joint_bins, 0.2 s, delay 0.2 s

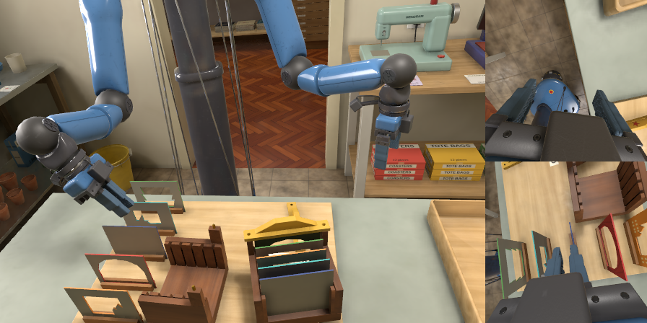R joints 16 16 97 34 -109 -73, 539 -224 169, 14 51 -85, 94 -33 -4, 14. L joints 29 16 95 0 -110 16, 470 430 122, 0 0 -100, 71 -71 0, 94. Torso joints 803. Base. Camera 1186 -18 675, -82 8 -57, 17 98 -11

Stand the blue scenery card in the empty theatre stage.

129 129 125 128 129 126 39 126 128 128 127 128 129 255 128 128 128 128
